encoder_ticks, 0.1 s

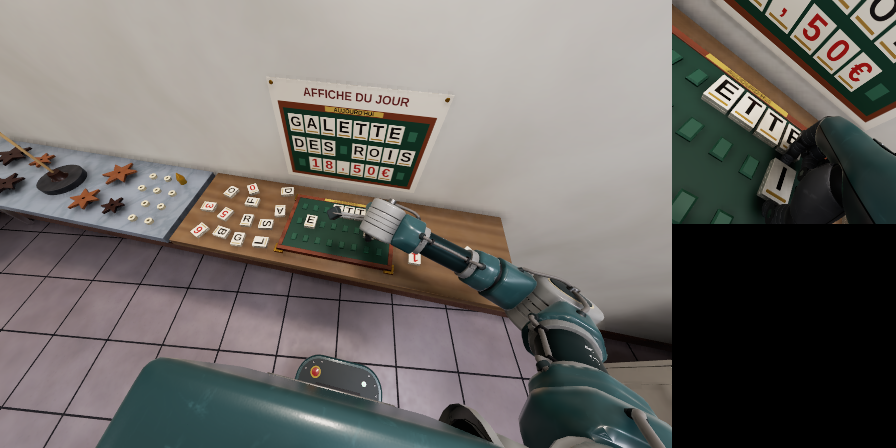R joints 49 31 -71 115 21 -89 72, 495 -8 909, 0 0 -100, 100 0 0, 26, tips 15 18 124, 15 74 125, 6 44 69, -10 41 62, -22 40 56. Torso joints 755. Base. Camera 123 12 1465, 55 12 -82, 21 -98 0
2604,2400,1239,3357,2288,1034,2871,26,15,18,124,15,74,125,6,44,69,-10,41,62,-22,40,56,755,0,0,2048

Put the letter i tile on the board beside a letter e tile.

2604,2400,1239,3357,2288,1034,2871,28,15,17,124,15,77,125,6,44,69,-10,41,62,-22,40,56,755,0,0,2048
